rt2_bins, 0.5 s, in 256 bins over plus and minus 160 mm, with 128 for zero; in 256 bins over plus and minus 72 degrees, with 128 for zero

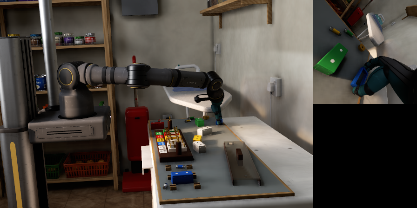R 645 111 24, 17 -4 -98, 24 97 0, 52, tips 13 7 105, 20 72 105, 5 72 105. Base. Camera 304 -1425 399, 5 98 -18, 100 -6 -4

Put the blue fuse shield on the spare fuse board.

0 103 93 164 128 128 104 137 128 128 128 128 128 128 128 129 129 128 128 128
